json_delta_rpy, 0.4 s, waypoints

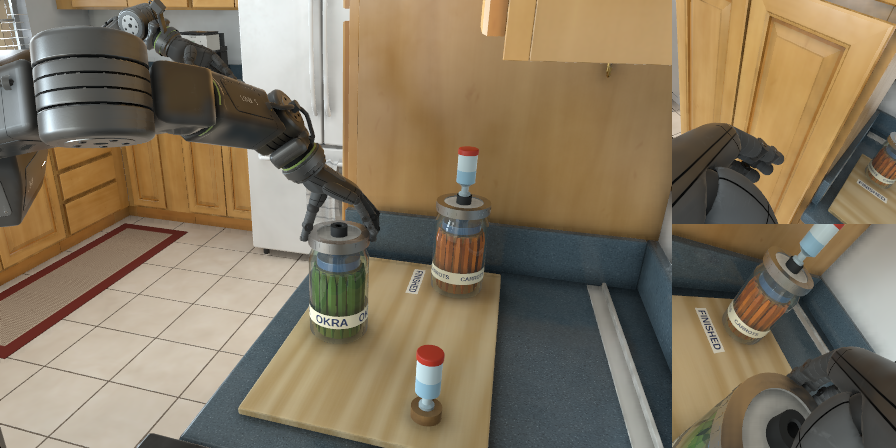R 563 -224 181, -1 0 -100, 99 -10 -1, 81, tips 13 -12 102, 19 91 104, 4 90 105, -10 87 102, -24 85 87. L 435 250 360, 19 -78 -60, -94 -33 13, 81, tips 13 10 103, 18 -89 104, 3 -89 105, -11 -90 102, -24 -88 86. Base. Camera 322 -952 509, 29 88 -38, 95 -31 0

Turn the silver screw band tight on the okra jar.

{"right": {"position": {"x": 2.9, "y": -3.1, "z": -1.6}, "rotation": {"roll": -0.3, "pitch": -0.8, "yaw": -38.5}, "grip": 0.93, "thumb": {"thumb_x": -1.4, "thumb_y": 10.3, "thumb_z": 2.4}, "index": {"index_x": -0.8, "index_y": -7.4, "index_z": 2.4}, "middle": {"middle_x": -0.6, "middle_y": -4.5, "middle_z": 0.6}, "ring": {"ring_x": -0.4, "ring_y": -3.1, "ring_z": 0.3}, "little": {"little_x": 0.0, "little_y": -0.2, "little_z": 0.1}}, "left": {"position": {"x": 0.4, "y": -0.1, "z": 0.0}, "rotation": {"roll": 0.1, "pitch": -0.1, "yaw": 0.0}}, "base": {"forward": 0.0, "left": -0.1, "turn_left": 0.0}}
